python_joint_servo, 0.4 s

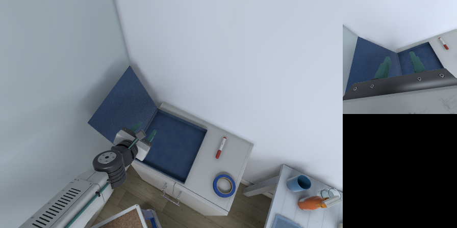R joints 54 -17 140 69 3 119, 530 -411 367, 54 -64 -55, -82 -56 -15, 52. Camera 239 -365 1048, 40 -20 -89, -44 -90 1
arm.servo_j([0.936, -0.301, 2.440, 1.202, 0.057, 2.085])
arm.gripper.move(0.052)

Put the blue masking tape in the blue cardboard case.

arm.servo_j([1.018, -0.146, 2.449, 1.181, -0.127, 2.229])
